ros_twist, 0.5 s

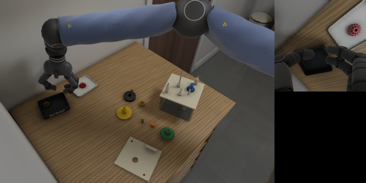R 1043 151 54, 13 12 -98, -71 -69 -18, 29, tips 0 -27 159, 15 25 160, -15 25 160. Base. Camera 387 428 754, 41 -53 -74, -77 -63 3

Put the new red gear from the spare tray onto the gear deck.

twist: {linear: {x: -0.027, y: -0.188, z: -0.021}, angular: {x: -0.21, y: 0.19, z: 0.20}}
gripper: {position: 0.029}
thumb: {thumb_x: 0.000, thumb_y: 0.000, thumb_z: 0.000}
index: {index_x: 0.000, index_y: 0.000, index_z: 0.000}
middle: {middle_x: 0.000, middle_y: 0.000, middle_z: 0.000}
cmd_vel: {linear: {x: 0.000, y: 0.000}, angular: {z: 0.000}}
